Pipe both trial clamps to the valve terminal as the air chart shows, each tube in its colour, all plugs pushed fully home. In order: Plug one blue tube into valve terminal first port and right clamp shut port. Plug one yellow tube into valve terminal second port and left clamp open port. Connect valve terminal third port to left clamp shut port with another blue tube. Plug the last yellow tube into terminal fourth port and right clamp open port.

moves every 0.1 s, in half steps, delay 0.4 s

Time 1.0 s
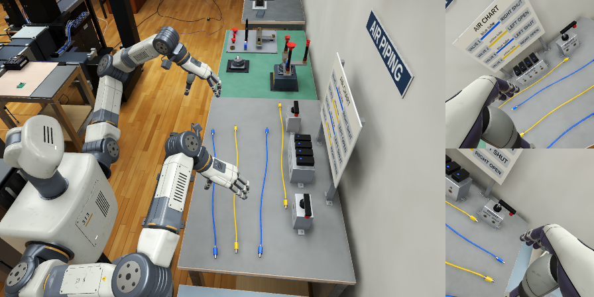C547 R497683382500600500600500491096t515488623i521606624m504606625r487607622l472604602e453657306 L476661473500600500400500509096t515512623i521394624m504394625r487393622l472396602e386653505

hold
R500494500 L500494500
R500482500e500482500 L500482500e500482500
R500464500e500464500 L500464500e500464500
R500450500e500452500 L500450500e500450500
R498444499e499448502 L498444499e499446497
R500448500e499450502 L500448500e499450497
R500454500e500454500 L500454500e500454500
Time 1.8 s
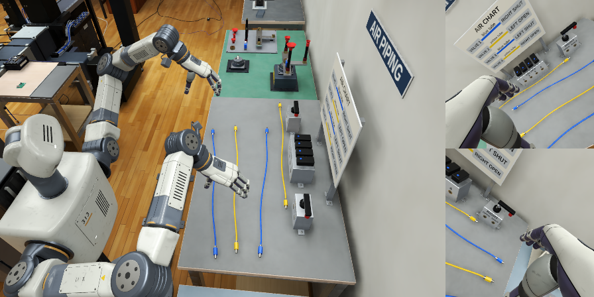C547 R497681382500600500600500491096t515488623i521606624m504606625r487607622l472604602e453656306 L476658473500600500400500509096t515512623i521394624m504394625r487393622l472396602e386652505

R500464500e501460498 L500464500e501462503
R500478500e502472496 L500480500e500476504
Le498492504
hold
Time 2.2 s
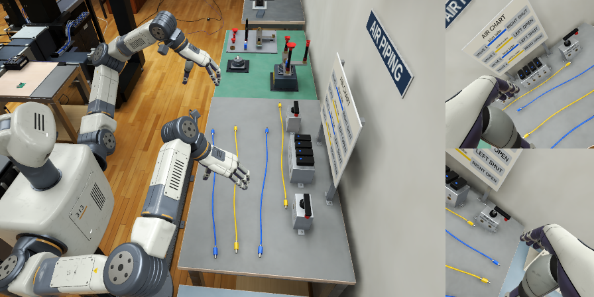C547 R497671382500600500600500491096t515488623i521606624m504606625r487607622l472604602e453646306 L476648473500600500400500509096t515512623i521394624m504394625r487393622l472396602e386641504

hold
hold
L500498500
B500501500
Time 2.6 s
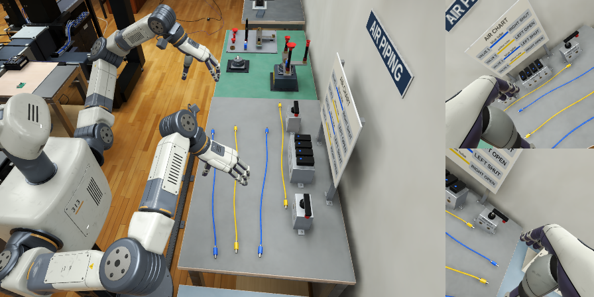C547 R497666382500600500600500491096t515488623i521606624m504606625r487607622l472604602e453640306 L476644473500600500400500509096t515512623i521394624m504394625r487393622l472396602e386636505

B500506500
B500515500
B500525500
B500534500
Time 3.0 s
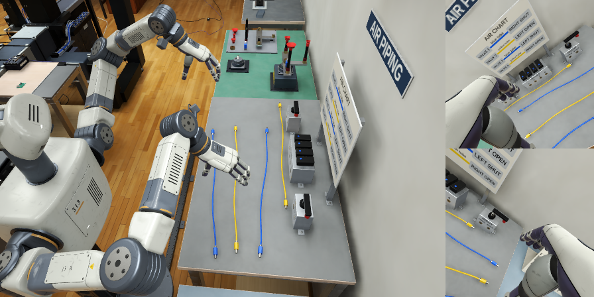C547 R497666382500600500600500491096t515488623i521606624m504606625r487607622l472604602e453640306 L476644473500600500400500509096t515512623i521394624m504394625r487393622l472396602e386636505

B500542500
B500550500
B500557500
B500562501
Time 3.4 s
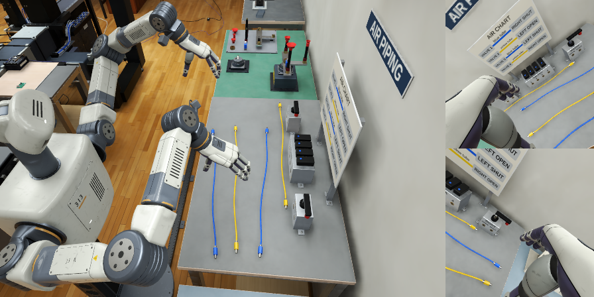C547 R497666386500600500600500491096t515488623i521606624m504606625r487607622l472604602e454640311 L476643477500600500400500509096t515512623i521394624m504394625r487393622l472396602e387636510

B500567501
B500570500
B501572500
B501572500
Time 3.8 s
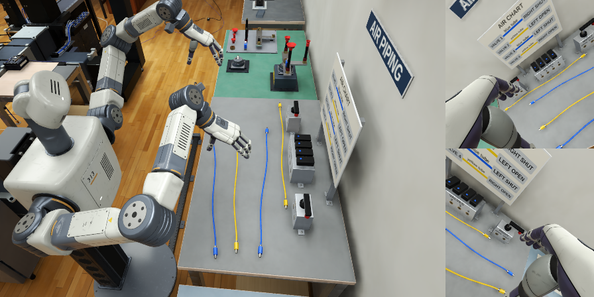C547 R499666410500600500600500491096t515488623i521606624m504606625r487607622l472604602e456640331 L478643501500600500400500509096t515512623i521394624m504394625r487393622l472396602e388636530

B500571500
B500569500
B500566501
B500561501
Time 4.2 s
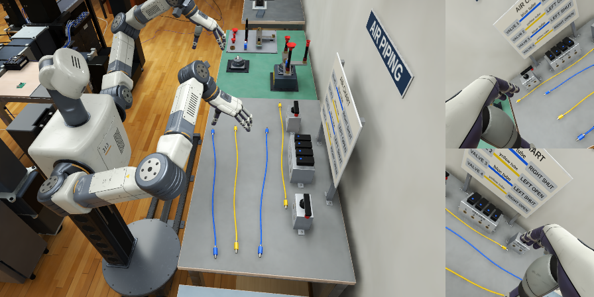C547 R502666440500600500600500491096t515488623i521606624m504606625r487607622l472604602e459640360 L481644531500600500400500509096t515512623i521394624m504394625r487393622l472396602e391636559

B500555500
B500549500
B501541500
B501533500
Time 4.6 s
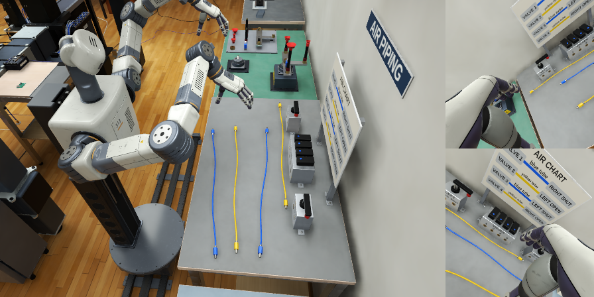C547 R505666469500600500600500491096t515488623i521606624m504606625r487607622l472604602e461640389 L484644560500600500400500509096t515512623i521394624m504394625r487393622l472396602e394636588

B500524500
B499514500
hold
hold
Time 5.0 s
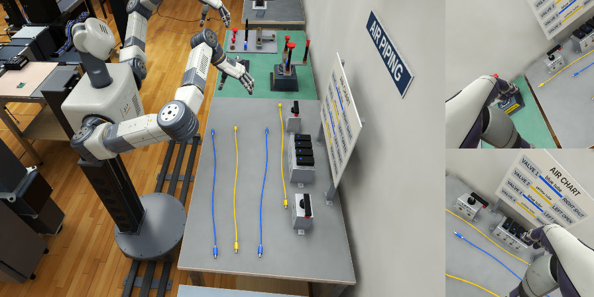C547 R507666489500600499600500491096t515488623i521606624m504606625r487607622l472604602e464640410 L486644580500600500400500509096t515512623i521394624m504394625r487393622l472396602e396636609

hold
hold
hold
hold
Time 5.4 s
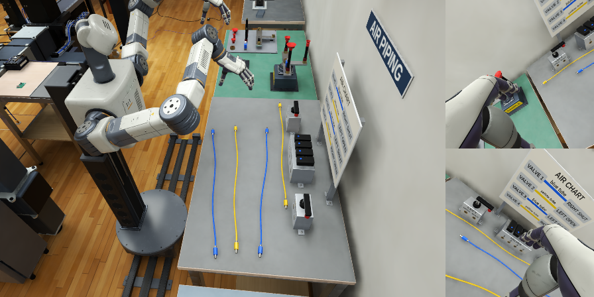C547 R507666494500600499600500491096t515488623i521606624m504606625r487607622l472604602e464640417 L486644585500600500400500509096t515512623i521394624m504394625r487393622l472396602e396636616

hold
hold
hold
hold
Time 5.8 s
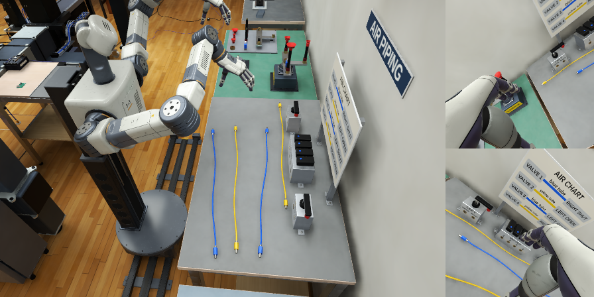C547 R507666493500600500600500491096t515488623i521606624m504606625r487607622l472604602e464640417 L486644584500600500400500509096t515512623i521394624m504394625r487393622l472396602e396636616

hold
E488502
E462506
E429511
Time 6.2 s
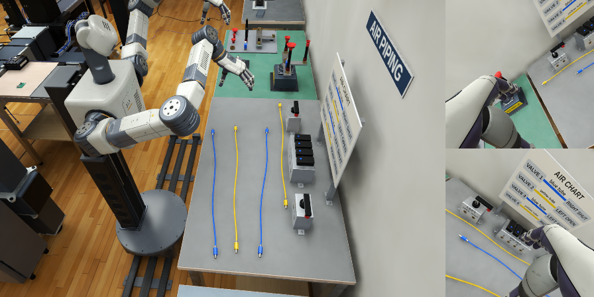C547 R507666493500600500600500491096t515488623i521606624m504606625r487607622l472604602e464640417 L486644584500600500400500509096t515512623i521394624m504394625r487393622l472396602e396636616

E405514
E401515
E418512
E449508
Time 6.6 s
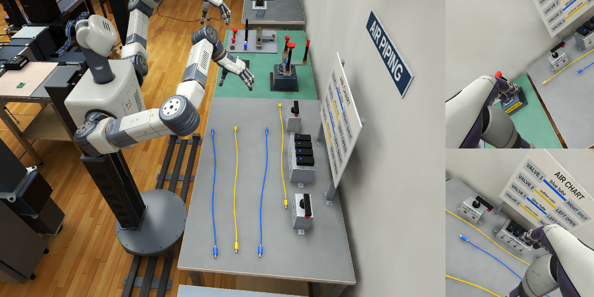C547 R507666493500600500600500491096t515488623i521606624m504606625r487607622l472604602e464640417 L486644584500600500400500509096t515512623i521394624m504394625r487393622l472396602e396636616

hold
hold
hold
hold
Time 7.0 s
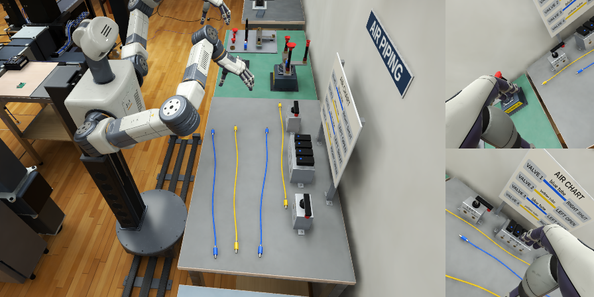C547 R507666493500600500600500491096t515488623i521606624m504606625r487607622l472604602e464640417 L486644584500600500400500509096t515512623i521394624m504394625r487393622l472396602e396636616

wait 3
Li499500500m500510500r500504501
Li497500500m500534493r500524499l501512505
Li495500500m501555471r501557481l505543504
Li495500500m502548457r502559455l507562480
Lm502526462r502537451l505549456
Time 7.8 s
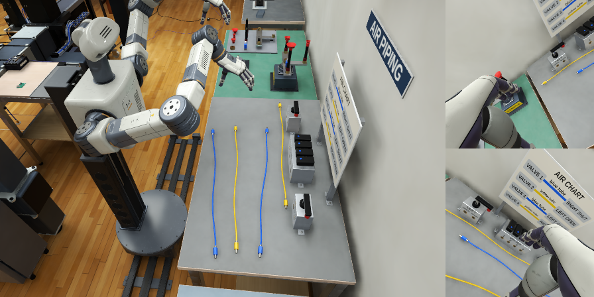C547 R507666493500600500600500491096t515488623i521606624m504606625r487607622l472604602e464640417 L486644584500600500400500509096t515512623i521394624m504394625r487393622l472396602e396636616

Ll503521459
Lm500502493
Lm500500495r501500498l500499492
Lr501500498
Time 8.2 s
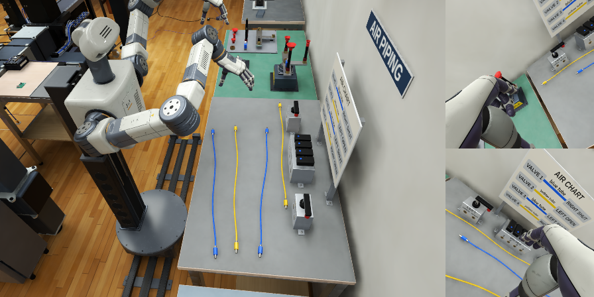C547 R507666493500600500600500491096t515488623i521606624m504606625r487607622l472604602e464640417 L486644584500600500400500509075t515512623i516395624m505449598r488450602l476441604e396636616

Ri499500500m500493500r500499500 Ll500499497
Ri497500500m500467494r500480501l501492504 Lr500499496
Ri495500500m501445473r501448487l503463506
Ri495500500m502450457r502438457l507439486 Lr500500498
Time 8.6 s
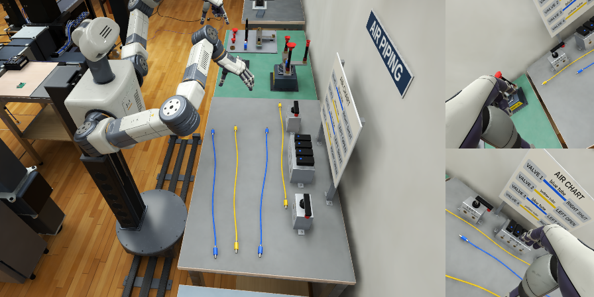C547 R507666493500600500600500491096t515488623i521606624m504606625r487607622l472604602e464640417 L486644584500600500400500509071t515512623i515395624m506457578r489461570l479462564e396636616

Rm502473461r502459447l506447460
Rl505474456
Rm501497492r501499488
Rm500500495r500500498
